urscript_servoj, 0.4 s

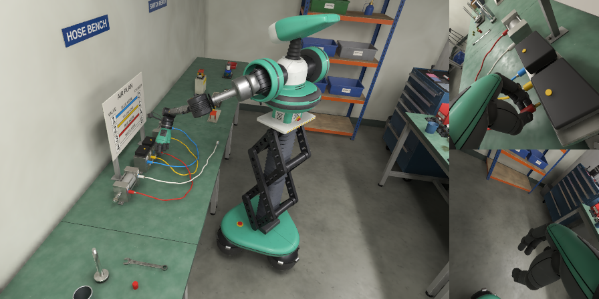R joints 58 56 -85 123 47 -115 153, 336 -263 171, -1 0 -100, 4 -100 0, 32, tips 15 23 125, 24 70 125, 6 70 125, -10 40 66, -21 39 60. L joints 51 60 -78 70 54 -89 146, 393 532 64, 5 2 -100, 61 -79 2, 7, tips 15 -36 124, 23 -58 125, 7 -58 125, -10 -43 56, -22 -42 51. Torso joints 401. Base. Camera -775 1231 992, 58 -60 -56, -69 -72 6
servoj([1.0193, 0.9827, -1.4848, 2.1420, 0.8281, -2.0095, 2.6724]) # right
rq_move(170) # right
set_thumb([0.015, 0.023, 0.125]) # right
set_index([0.024, 0.070, 0.125]) # right
set_middle([0.006, 0.070, 0.125]) # right
set_ring([-0.010, 0.040, 0.066]) # right
set_little([-0.021, 0.039, 0.060]) # right
servoj([0.8814, 1.0498, -1.3651, 1.2222, 0.9383, -1.5446, 2.5467]) # left
rq_move(237) # left
set_thumb([0.015, -0.036, 0.124]) # left
set_index([0.023, -0.058, 0.125]) # left
set_middle([0.007, -0.058, 0.125]) # left
set_ring([-0.010, -0.043, 0.056]) # left
set_little([-0.022, -0.042, 0.051]) # left
set_torso([0.401])
set_base([0.000, 0.000, 0.0000])

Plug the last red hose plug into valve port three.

set_thumb([0.015, 0.023, 0.124]) # right
set_middle([0.006, 0.071, 0.125]) # right
servoj([0.8908, 1.0199, -1.3591, 1.1567, 0.9407, -1.5335, 2.5066]) # left
rq_move(255) # left
set_thumb([0.025, -0.088, 0.086]) # left
set_index([0.018, -0.030, 0.109]) # left
set_middle([0.003, -0.027, 0.102]) # left
set_little([-0.021, -0.042, 0.051]) # left
set_base([0.000, 0.000, -0.0001])
